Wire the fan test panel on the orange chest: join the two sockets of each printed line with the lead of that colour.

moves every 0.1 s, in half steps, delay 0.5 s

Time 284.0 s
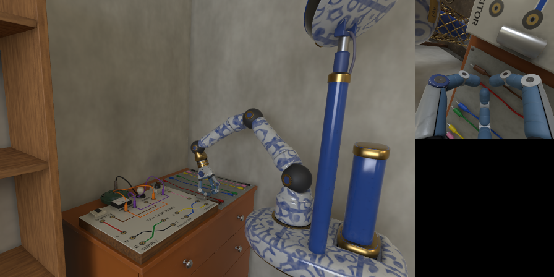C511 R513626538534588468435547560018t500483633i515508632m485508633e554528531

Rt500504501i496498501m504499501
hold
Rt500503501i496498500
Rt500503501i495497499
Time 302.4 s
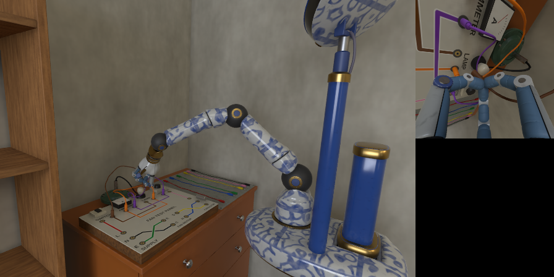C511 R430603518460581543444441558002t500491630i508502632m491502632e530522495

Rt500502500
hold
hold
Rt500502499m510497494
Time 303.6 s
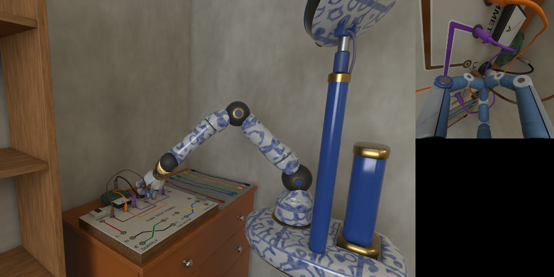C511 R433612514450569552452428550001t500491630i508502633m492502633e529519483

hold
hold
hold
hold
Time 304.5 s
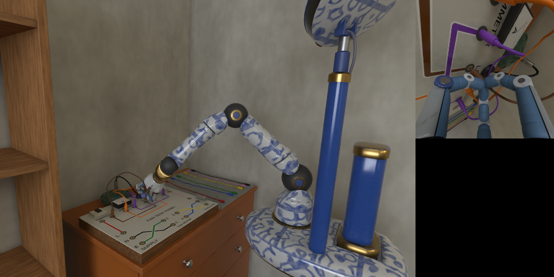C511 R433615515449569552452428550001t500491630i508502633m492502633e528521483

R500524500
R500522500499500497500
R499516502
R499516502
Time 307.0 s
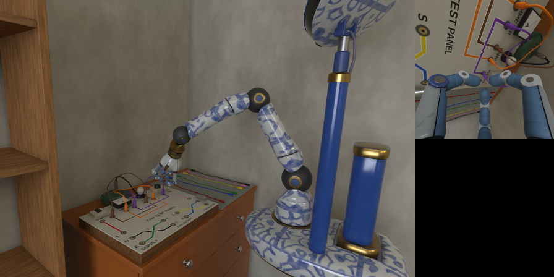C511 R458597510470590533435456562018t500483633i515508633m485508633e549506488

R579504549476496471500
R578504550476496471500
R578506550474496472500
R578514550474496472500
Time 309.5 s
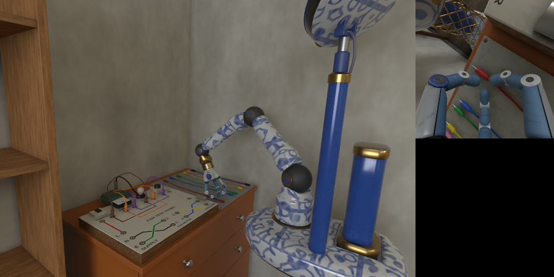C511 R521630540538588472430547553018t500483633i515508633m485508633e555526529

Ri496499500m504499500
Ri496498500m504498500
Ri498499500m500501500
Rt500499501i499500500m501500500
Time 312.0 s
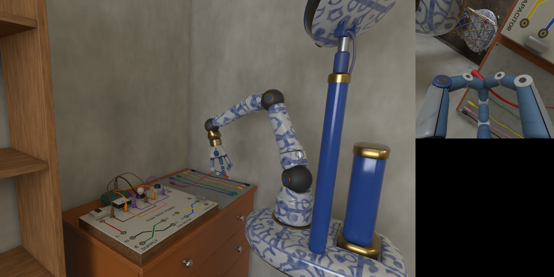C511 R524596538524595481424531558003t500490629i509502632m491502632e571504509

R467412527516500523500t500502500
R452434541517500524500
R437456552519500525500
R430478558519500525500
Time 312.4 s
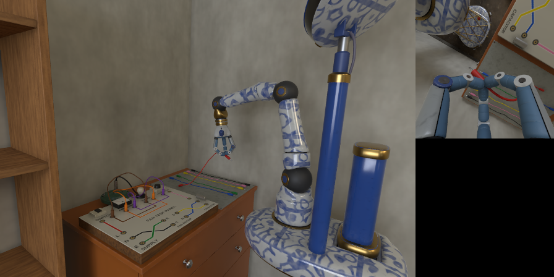C511 R525571537513599490422517560002t500490630i509502633m492502633e578497492

R429490555519500525500t500502499
R431492556519500525500
R429492557517500524500
R429492557517500524500e488512534
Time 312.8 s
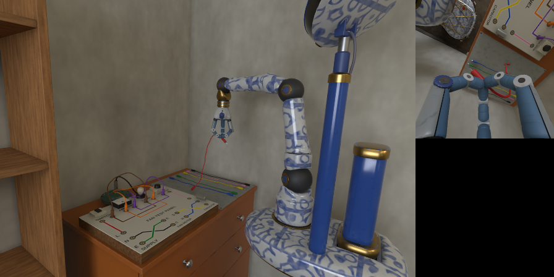C511 R519551543497600502420497561002t500491630i509502633m492502633e580496488

R441476536517500521500e494506522
R463446502511502514500
R483426474506500507500
R494420462503500504500
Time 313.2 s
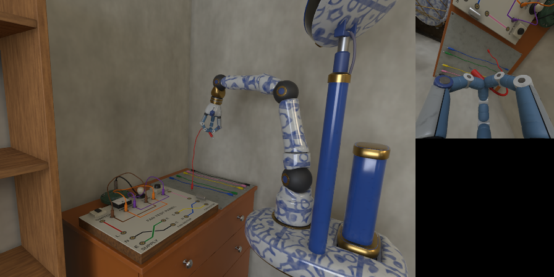C511 R503548555480597516423475558002t500491630i509502633m492502633e577498494

R496422456
R497422450498500499500
R498436435495498497500
R498458415491498496500
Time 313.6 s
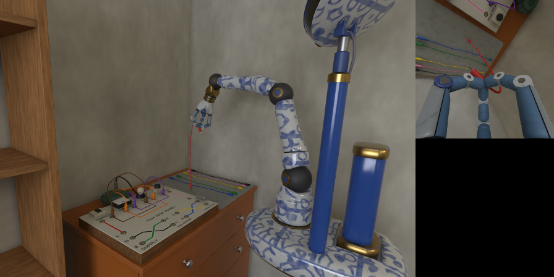C511 R491541563468591525428459555001t500491630i509502633m492502633e575499499

R497476399486500493500
R497488390485498490500
R496500392485498490500
R496512392486498493500
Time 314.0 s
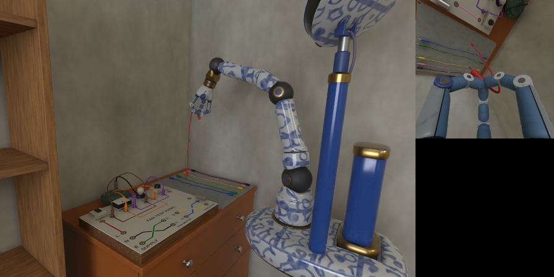C511 R490523553466591526428457555001t500491630i509502633m492502633e573499496

R496526401489498495500
R499540413493500497500
R494552424
R483562432497498496500
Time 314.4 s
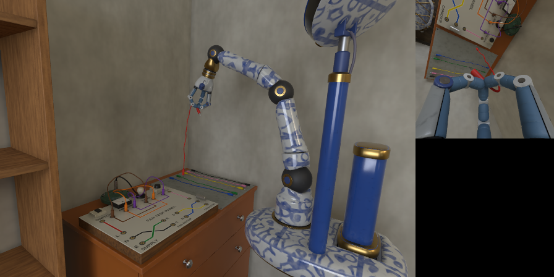C511 R489517532470594518426466558001t500491630i509502633m492502633e572497490

R464570450497496492500
R439574471494496488500
R423576485495496487500
R418578485495494487500
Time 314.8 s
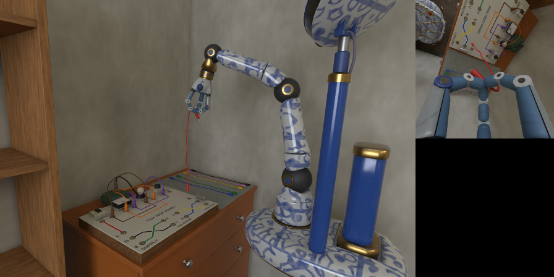C511 R489521512474596511424473559001t500491630i509502633m492502633e576495482

R423578472497494492500e413542543
R429576458501494498500
R438570444503492504500
R445566429505492509500
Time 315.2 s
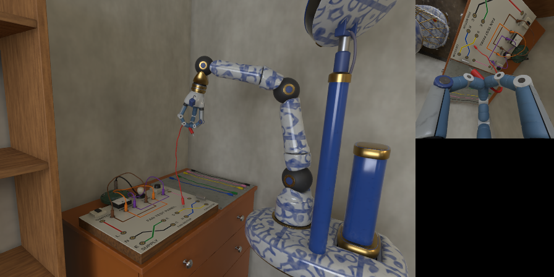C511 R481537498480598508422479559001t500491630i508502633m492502633e571496483

R448566424507494512500
R450562423507494514500
R451562421507494514500
R450564423507494512500
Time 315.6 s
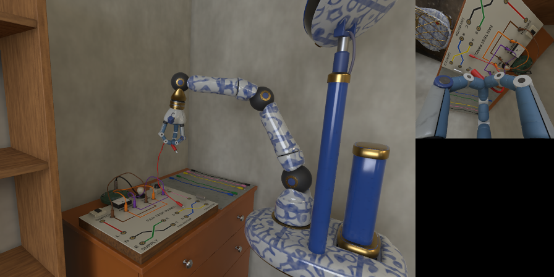C511 R464555493487599506418486556001t500491630i508502633m492502633e552505493

R449564420507494512500
R448564422507492514500e454534467
R453566427507494517500e456532466
R455568436512494521500
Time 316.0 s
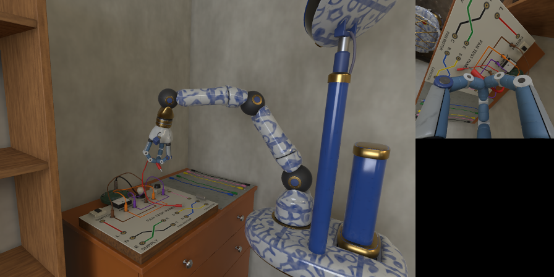C511 R451570476480597510417478550001t500491630i508502633m492502633e543509488

R462570453514496527500
R475566479516498532500
R484560497517498535500
R488556506517498535500
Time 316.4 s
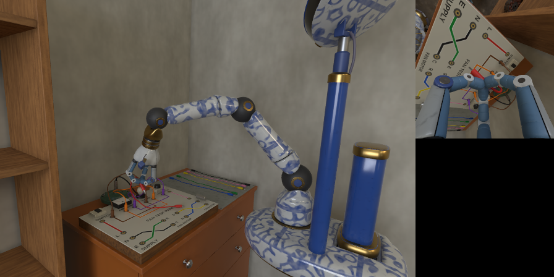C511 R440584459471595514417468545001t500491630i508502633m492502633e533516481

R490548506514498531500
R493534506511498523500
R497518505507498514500
hold
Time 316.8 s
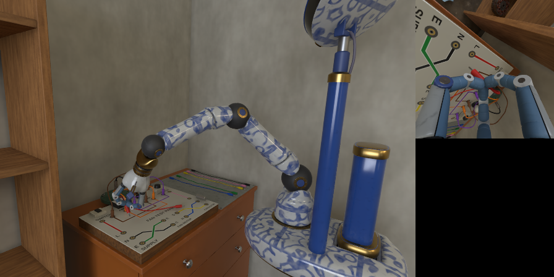C511 R431600449454586523423449538001t500491630i508502633m492502633e527520471

hold
hold
hold
hold
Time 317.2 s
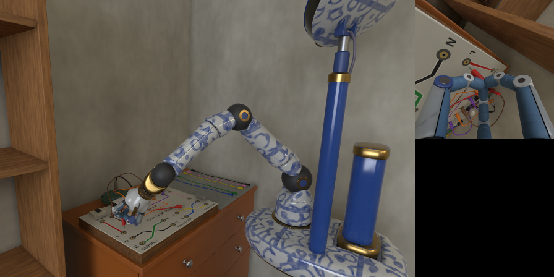C511 R428610450437571530436430531001t500491630i508502633m492502633e528521463

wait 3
R500504500
R500510500
R499514497500502500500
R498514499
R497514505
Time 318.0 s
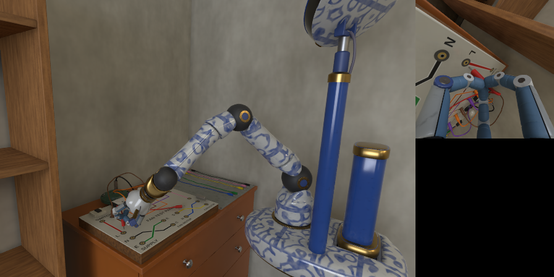C511 R428610450435569531438428530001t500491630i508502633m492502633e528521462

R496512509
R497508507
R498506504
hold
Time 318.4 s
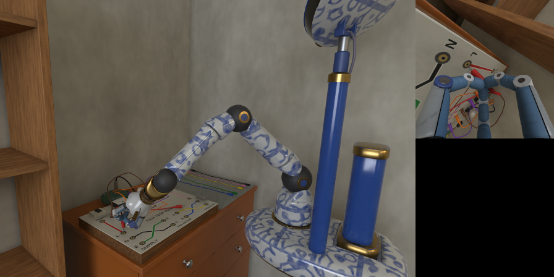C511 R428612450435569531438428530001t500491630i508502633m492502633e527522461

hold
hold
hold
hold
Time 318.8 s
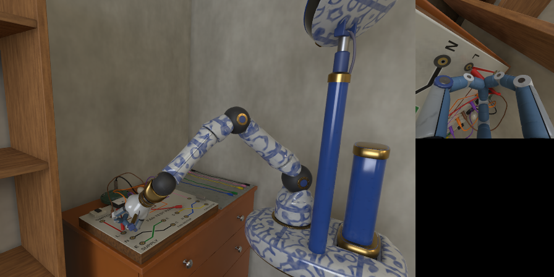C511 R427615451435569531438428530001t500491630i508502633m492502633e526523461

hold
hold
hold
hold
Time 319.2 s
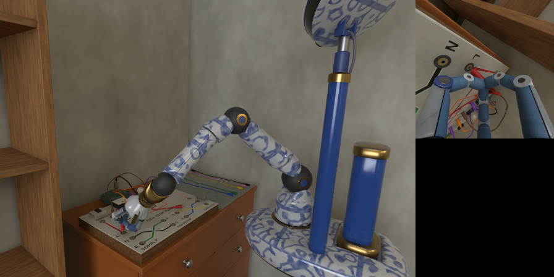C511 R427615451435569531438428530001t500491630i508502633m492502633e525524461

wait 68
R501500498
R507502494t500504498i486495490m514495490e500500504
R511504492502498501500t500506497i484494488m516494488
R507510494m516493487
R504516497t500506496i484493487
R501520498m517493487
R501522498
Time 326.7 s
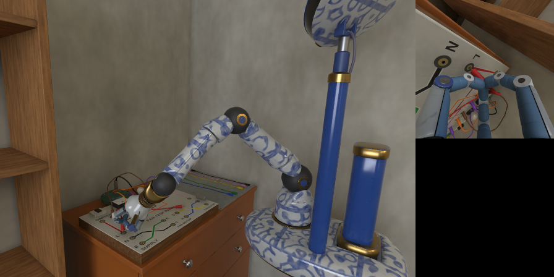C511 R427615451435569531438428530001t500491630i508502633m492502633e525524461

R500520500
R500512500499500497500
Ri483492487
hold
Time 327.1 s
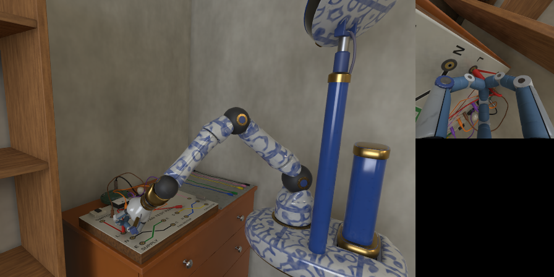C511 R428617450434568532438427529001t500492630i508503633m492503634e525524461

Ri484492487
R499504502t500502498i489495491m511495491
R500496500t500495501i498500496m501501496
R503492499t500491503i505505499m494505499
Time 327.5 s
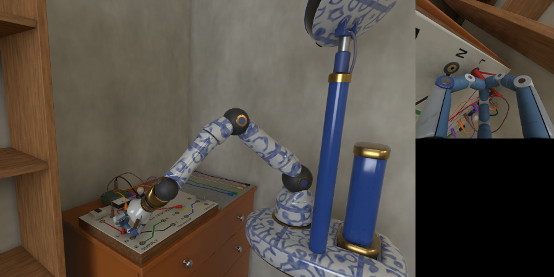C511 R428618450434569531438427529001t500493630i508503633m492503634e525525461

R511486496i507506500m493506500
R521474492t500495502m493505501
R528462489499500497500m497502500
R529454499500500487500i501501500
R530450512499502475500
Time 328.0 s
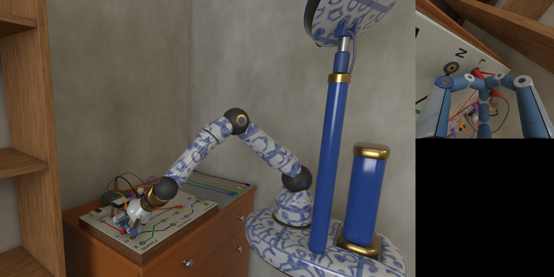C511 R428618450435569531438428529002t500491630i509503633m492503633e525524461

R525456523498502468500
R518462528497500465500
R512466530496500463500
R512470530494500462500
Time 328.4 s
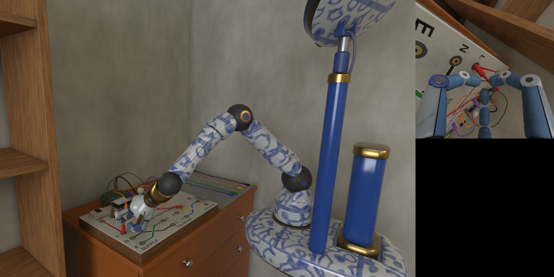C511 R432613448435570531437428530018t500484633i515509633m485508632e529520461

R516474532494498462500
R517476535496496463500
R517486539498490463500
R520498543498486466500
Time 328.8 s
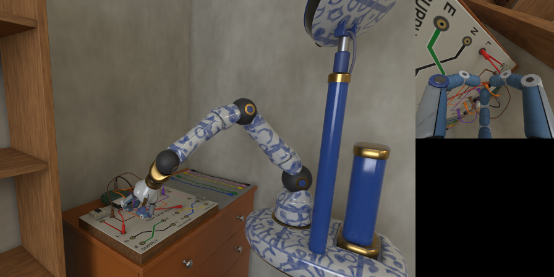C511 R439603452452582530423444531018t500483633i515509633m485508632e532516469

R521506545499482469500
R522510546499480471500
R523514544497478470500
R523514544497478470500
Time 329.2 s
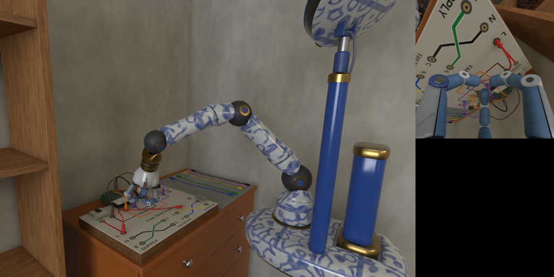C511 R443598459476594526410469531018t500483633i515509633m485508632e529519475

R522512546496478471500
R522514546493478472500e484528530
R523514544493478472500e484532530
R523516544493478472500
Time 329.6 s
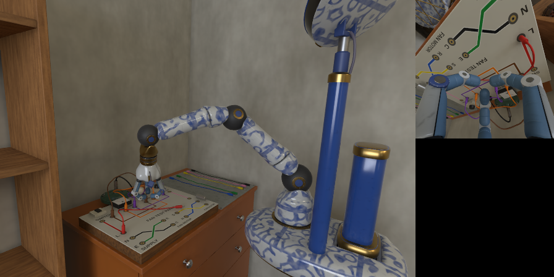C511 R448598468496597523402492519018t500483633i515509633m485508632e526523481

R526522548491478472500
R528530553490480471500
R529540556491484472500
R529548556492488474500
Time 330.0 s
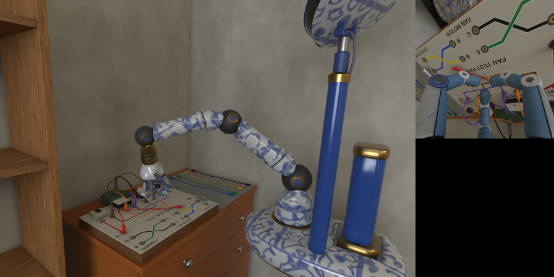C511 R454602478514597519401514501018t500483633i515509633m485508632e522529487

R523540544493492481500
R517526530496496489500
R509514513498498495500
hold
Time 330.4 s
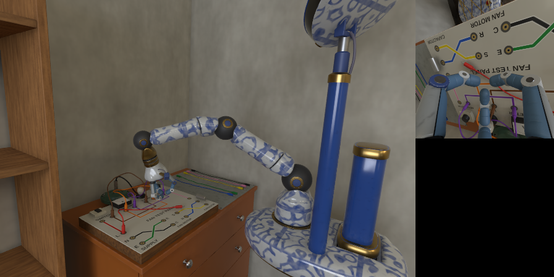C511 R460606488532593516408534483018t500483633i515509633m485508632e519536493

hold
hold
hold
hold
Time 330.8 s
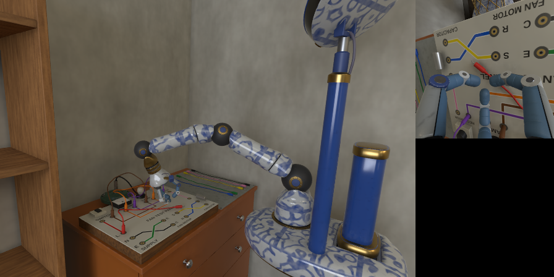C511 R465615498544589514415546475018t500483633i515509633m485508632e517542497

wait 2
R513512502
R524526505501502498500
R525536508501504498500
R520540505
R512534503
R504522502
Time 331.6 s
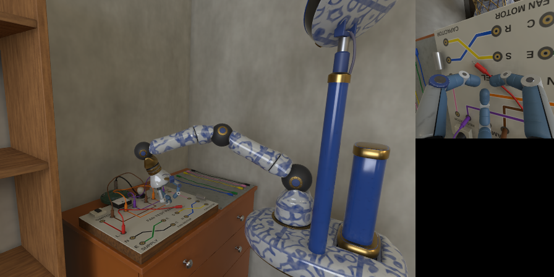C511 R466615498545588514415547475018t500483633i515509633m485508632e517543498

R500512500
Rt500504501i496498501m504498501
Rt500504501
Rm504498501
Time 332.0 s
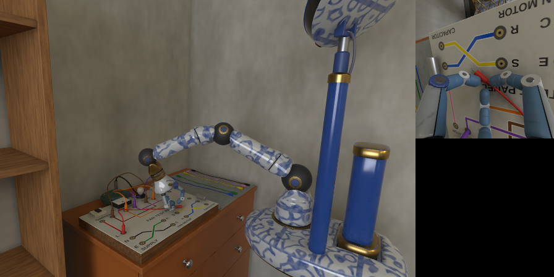C511 R471623500546588513415548476018t500483633i515509633m485508632e518542501

Ri496498500m505498500
Ri495497500m500500499
Rt500499501
Rt500501500i498499498m504498498
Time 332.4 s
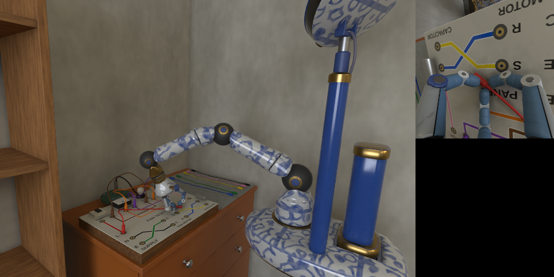C511 R471625500546588513415547477017t500483632i514508632m486508632e518543501

Rt500503499i496498496m507497497
Ri495498495m507497496
R502510501t500505498i494497495m507496495
Ri493497495m508496495
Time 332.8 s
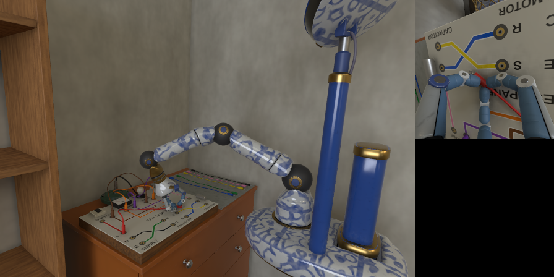C511 R471625500546588514415548477011t500483632i510505634m488506633e518543501

hold
hold
hold
hold
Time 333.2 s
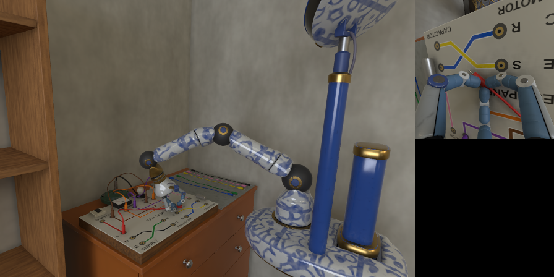C511 R471625500545588514415547477010t500484630i509505632m489505632e518543501

hold
R498482499
R493458497503502504500
R478440490507506514500t500502501i493498496m507498496e512470493
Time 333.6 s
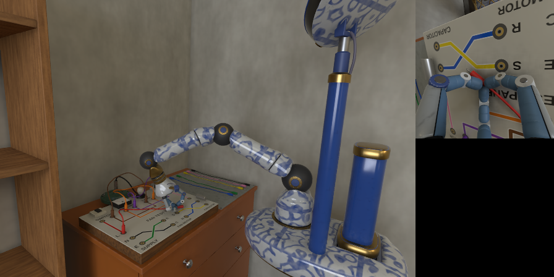C511 R471625500545588513415547477005t500487627i509503631m491503631e518543501

R462436482509510524500
R452436479509512528500
R449436476510512531500t500502500i492497495m508497495
R448436475509512533500
R449436478509514533500
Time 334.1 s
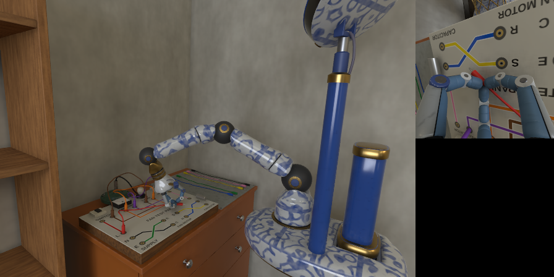C511 R470619499543589514414546478005t500487629i509503631m491503631e519540500

R449440478509514533500t500502500
R445444476506514534500
R442456477504514533500
R440472476504514533500
